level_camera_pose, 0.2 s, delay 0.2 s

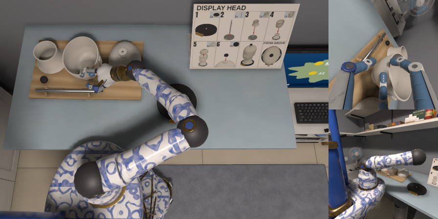R -309 1077 516, -83 54 14, -12 -42 90, 37, tips 0 -27 147, 23 13 147, -23 13 147. Base. Camera 1213, 0 94 33, 100 0 0
R423769379417554514488458590037t500500500i500500500m500500500 B500500500

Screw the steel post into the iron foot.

R423775379417553514488458590038i501500499m499500499
